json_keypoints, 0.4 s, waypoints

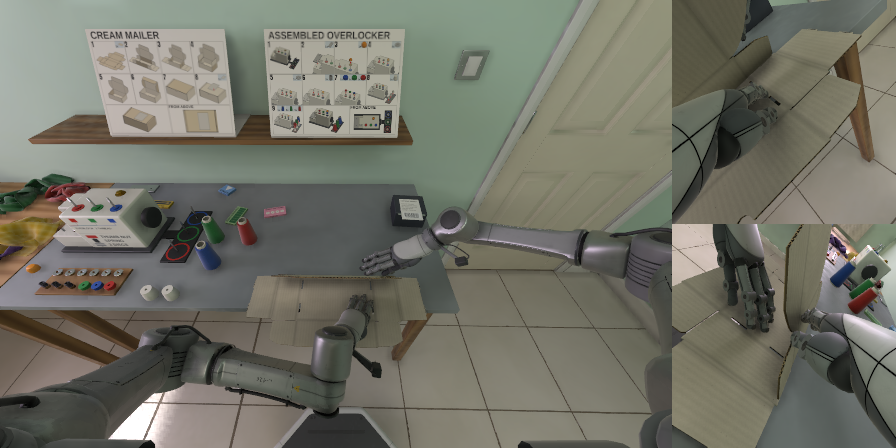R 533 -195 811, 0 3 -100, -5 100 3, 40, tips 30 105 101, 28 156 104, 4 165 110, -19 156 105. L 362 -62 749, -4 -9 -100, -95 33 1, 41, tips 30 -105 101, 29 -155 104, 4 -168 107, -20 -157 102. Base. Head 0 46. Camera 133 -2 1447, 69 0 -72, 0 -100 0
{"right": {"points": [532.2, -198.9, 930.6, 534.4, -224.8, 809.7, 531.1, -165.2, 811.6], "thumb": [30.4, 104.7, 101.1], "index": [27.8, 155.6, 103.6], "middle": [4.4, 165.5, 110.4], "ring": [-19.4, 156.2, 105.1]}, "left": {"points": [367.3, -51.9, 868.3, 333.6, -52.3, 749.2, 390.9, -72.1, 748.5], "thumb": [30.5, -104.7, 101.0], "index": [29.0, -154.6, 104.2], "middle": [4.4, -168.5, 106.5], "ring": [-19.9, -157.0, 102.2]}, "base": [0.0, 0.0, 0.000], "head": [0.002, 0.801]}

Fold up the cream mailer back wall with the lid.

{"right": {"points": [504.9, -179.9, 918.8, 505.1, -224.9, 803.8, 505.5, -167.3, 795.9], "thumb": [30.3, 104.8, 101.2], "index": [29.7, 153.0, 106.6], "ring": [-20.2, 156.3, 105.0]}, "left": {"points": [371.5, -51.5, 863.4, 340.0, -53.2, 745.4, 383.0, -68.2, 742.9], "thumb": [30.3, -105.0, 101.2], "index": [29.0, -154.8, 104.0], "middle": [5.2, -157.8, 118.2], "ring": [-19.4, -155.6, 105.0]}, "base": [-0.1, 0.0, 0.000]}
